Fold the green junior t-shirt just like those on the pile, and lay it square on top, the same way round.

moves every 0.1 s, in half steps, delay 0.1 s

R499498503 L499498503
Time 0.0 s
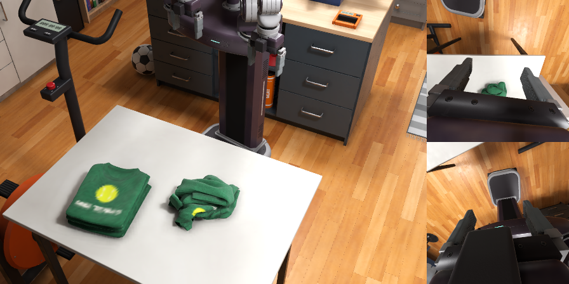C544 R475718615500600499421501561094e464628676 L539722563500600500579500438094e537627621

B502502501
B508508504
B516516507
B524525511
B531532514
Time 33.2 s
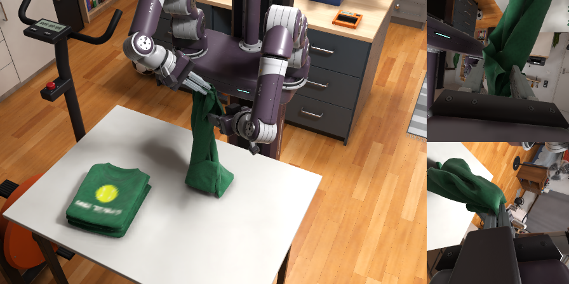C544 R494703511574567507560429537007e465638569 L500726511454543578414500449041e542652511

hold
hold
hold
hold
hold
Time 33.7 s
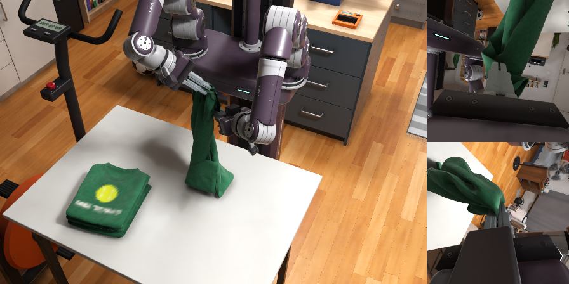C544 R494703511574567507560429537007e465638569 L500727511454543578414500449002e542652511

hold
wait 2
R491492505500500500540 L502496499
R482486505500500500540 L505494497498498501500
R472478507500500500532 L510492492498496501500
R464472509 L513488490500494500500
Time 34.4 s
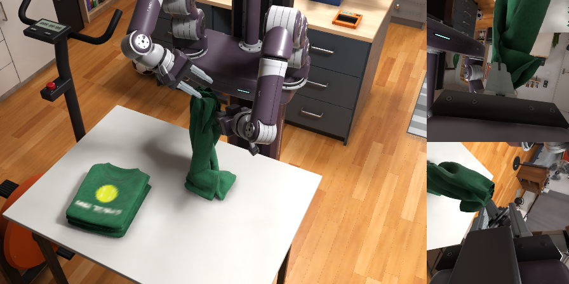C544 R492701511574567507560429537047e464638569 L500726511454543577414500449002e542652511

R462470510 L514486488501494502500
R464474513 L514484488501494502500
R469484515506508499500 L512482489501494502500
R476494518514516497500 L510480490503492501500
R479502521518522495500 L510480490503492501500
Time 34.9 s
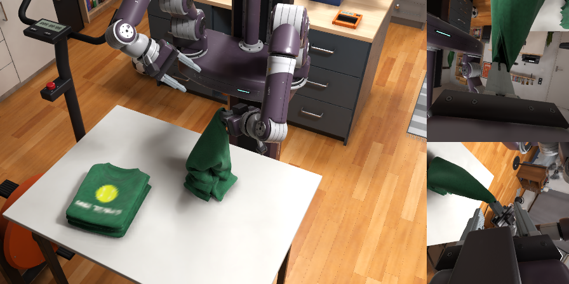C544 R482695513574567507561429535060e461637572 L504723507449543575417499444002e546650511

R480504518518524495500 L512478489501492502500
R480506518519526494500 L511476487501490502500
R480508518522526495500 L511474487501490502500
R480510518522526495500 L511474487502490503500
R482512517522528495500 L509474488504490503500
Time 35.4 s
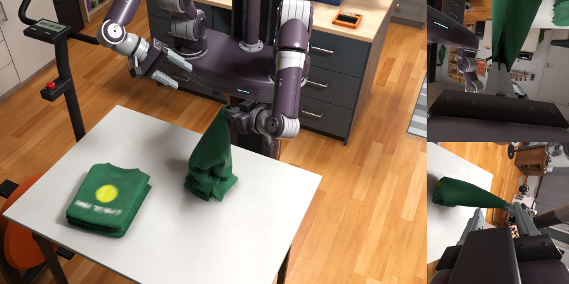C544 R477697518578562501562422507060e458636575 L507717503442541571422499437002e550648513

R483516514522530495500 L510474490504490503500
R484518513522528495500 L509474491501490502500
R486518512522528495500 L509474491501490502500
R486518512520528496500 L507474492504490503500
R488518511519528494500 L505472493504490503500
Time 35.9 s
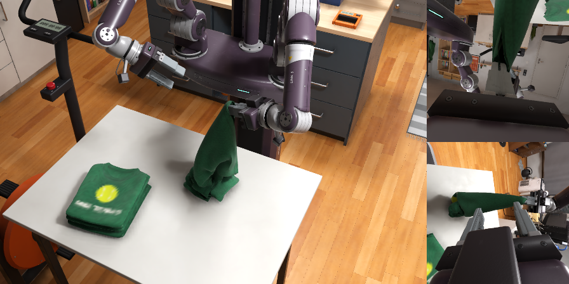C544 R472701521581558492555420474060e455635578 L509710500435538566428499430002e554646515

R488520511521528493500 L502472492501490502500
R489520509522528495500 L502470492501490502500
R489520509522528495500 L502470495502490503500
R490520508522528495500 L501470497502490503500
R490518508521528493500 L499470498502490503500
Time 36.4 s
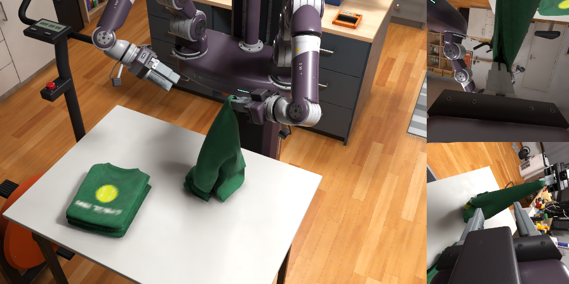C544 R469707523581556482539425446060e453635580 L510703497429536560435499424002e556643518

R491516509522526490500 L497470499502490503500
R494516510522524486500 L497468499502490503500
R493516508521524484500 L496468497502490503500
R494518510523524483500 L496466497501490502500
R496518509523524483500 L497466499502490503500
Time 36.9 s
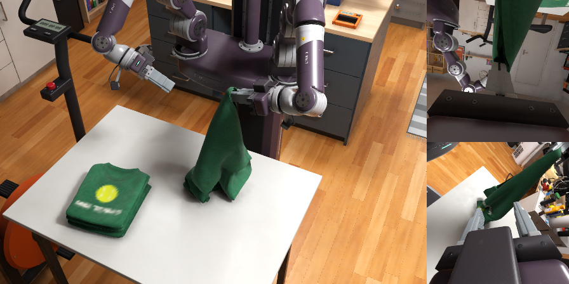C544 R466712524581552473516436425060e450636580 L509695496423533554442499418002e558640522

R497518511523524483500 L497466499502490503500
R498518513521524484500 L499466498502490503500
R498520513521524484500 L499464498502492503500
R500520512521522484500 L497464499502492503500
R499520510522522481500 L497464499502490503500
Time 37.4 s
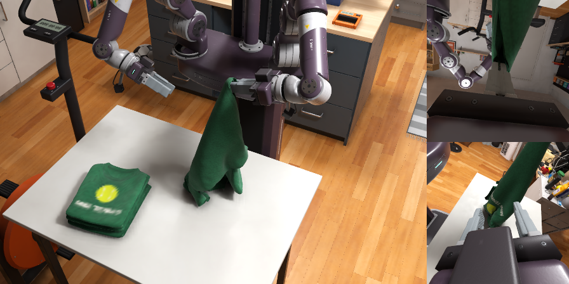C544 R465718527582545465488452413060e446638579 L509687495417530548450499414002e559637527

R500520512521524484500 L497464499502490503500
R500520512521524484500 L497464499502490503500
R501520511519522485500 L499464498499492503500
R503520510519520485500 L499466498501492502500
R502518508517518486500 L499468498502492503500
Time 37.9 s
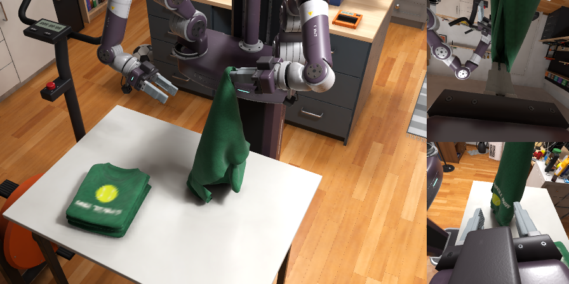C544 R465724529580540455463474411060e442641579 L508677494413528541457499410002e559634533

R503516510517518489500 L497470499502492503500
R503516510515516490500 L498472501501494502500
R504514507513514490500 L500474500499494503500
R503512505511512491500 L500478500499494503500
R503510505510510492500 L500482500501496502500
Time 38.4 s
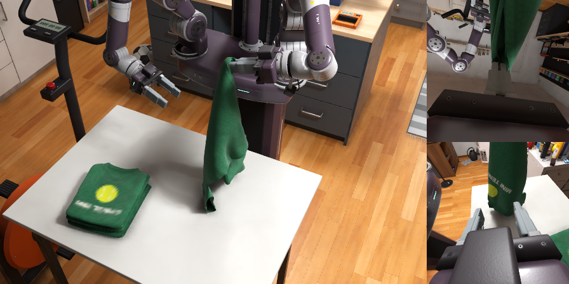C544 R465728531577538449447492415060e439643579 L507670494410526536463499407002e560632537

R503506505508508493500 L500486500501496502500
R502504503505506497500 L500488500
hold
hold
R501500502500500500500
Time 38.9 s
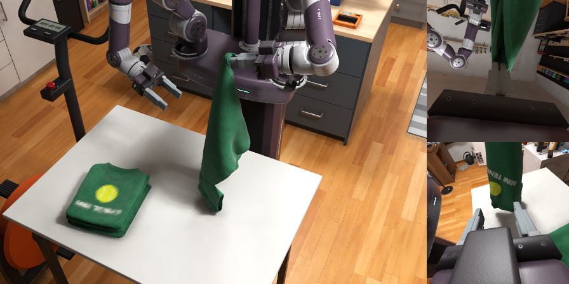C544 R466730531575538446442499419060e438644578 L507667493409524533466499406002e560631538

hold
hold
hold
L502498503
L504498503
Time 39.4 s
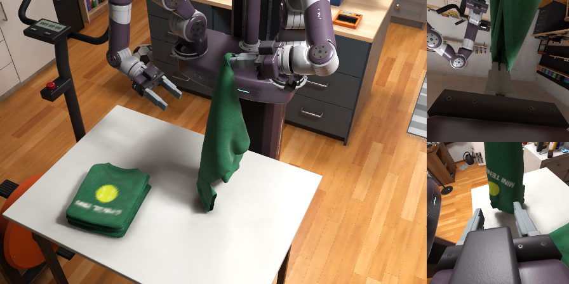C544 R466731531575538446441500419060e438644578 L507667493409524533466499406002e560631538

R503498501
hold
R501498502
hold
hold
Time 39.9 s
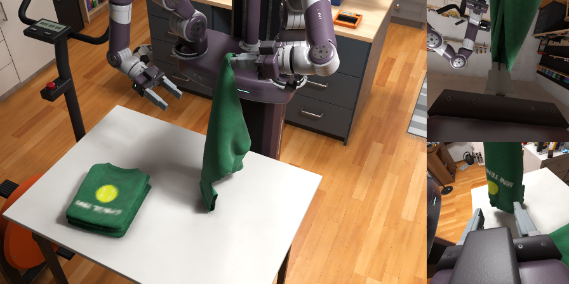C544 R466731531575538446442500419060e438644578 L507667493409524533465499406002e560631538

hold
hold
hold
hold
hold
